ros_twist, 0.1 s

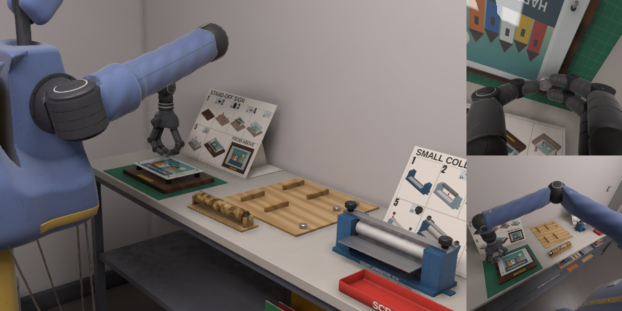R 728 292 59, -1 0 -100, -22 98 0, 14, tips 0 -19 158, 15 17 160, -15 16 161. Camera -678 -1639 766, 64 71 -29, 74 -67 1

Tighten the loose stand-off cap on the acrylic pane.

twist: {linear: {x: 0.000, y: 0.003, z: 0.003}, angular: {x: 0.00, y: 0.00, z: 0.00}}
gripper: {position: 0.024}
thumb: {thumb_x: 0.000, thumb_y: -0.034, thumb_z: 0.009}
index: {index_x: 0.000, index_y: 0.027, index_z: 0.000}
middle: {middle_x: 0.000, middle_y: 0.037, middle_z: 0.000}
